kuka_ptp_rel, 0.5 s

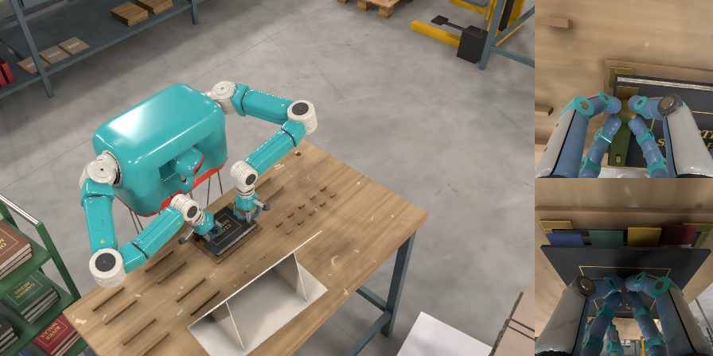R joints 65 46 -65 132 74 -73 -40, 311 -60 57, 2 41 -91, -72 64 27, 9, tips 0 -11 123, 12 0 123, 0 11 123, -12 0 123. L joints 91 37 -85 115 -90 78 57, 351 69 57, -1 0 -100, 78 -63 -1, 15, tips 0 15 122, 13 0 121, 0 -13 121, -16 0 122. Torso joints 432. Base. Camera 1316 -731 1494, -52 48 -71, 71 70 -4

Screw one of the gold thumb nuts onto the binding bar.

R: PTP_REL {A1 0.01, A2 -0.04, A3 0.00, A4 -0.10, A5 0.04, A6 0.00, A7 -0.06}
R: GRIP(13.8)
L: PTP_REL {A1 -0.29, A2 0.06, A3 0.21, A4 -0.18, A5 -0.02, A6 0.15, A7 -14.36}
L: GRIP(0.3)
L: SET_thumb({thumb_x 0.0, thumb_y 1.2, thumb_z 0.6})
L: SET_index({index_x -0.7, index_y 0.0, index_z -1.1})
L: SET_middle({middle_x 0.0, middle_y 0.4, middle_z -0.2})
L: SET_ring({ring_x -0.9, ring_y 0.0, ring_z 2.1})
